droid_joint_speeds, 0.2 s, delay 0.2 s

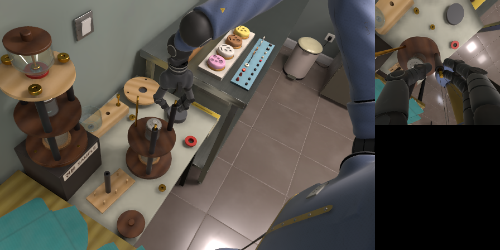R joints 132 19 -126 113 -61 30 -58, 680 -66 1057, -3 -6 -100, -58 -81 7, 25, tips 0 -24 177, 15 23 178, -15 23 178. Torso joints 649. Camera 298 517 1816, 29 -56 -77, -75 -64 18

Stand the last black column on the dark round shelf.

[0.25, -0.02, 0.04, -0.10, -0.09, 0.31, -0.10, 0.81, 0.000, 0.000, 0.000, 0.000, 0.000, 0.000, 0.000, 0.000, 0.000, -0.005]
